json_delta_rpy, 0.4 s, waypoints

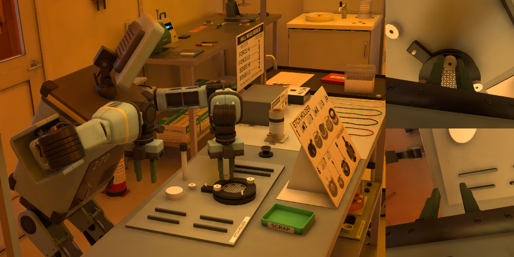R 355 -160 116, 1 0 -100, 100 10 1, 38. L 530 56 57, 0 -1 -100, 82 57 0, 23. Base. Camera 1175 -1489 832, -42 84 -34, 90 43 -5

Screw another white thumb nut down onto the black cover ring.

{"right": {"position": {"x": 0.4, "y": 0.2, "z": 0.1}}, "left": {"position": {"x": 0.3, "y": 0.3, "z": 0.0}, "rotation": {"roll": 0.3, "pitch": -0.1, "yaw": 0.2}, "grip": 0.34}, "base": {"forward": -0.6, "left": -0.2, "turn_left": 0.0}}
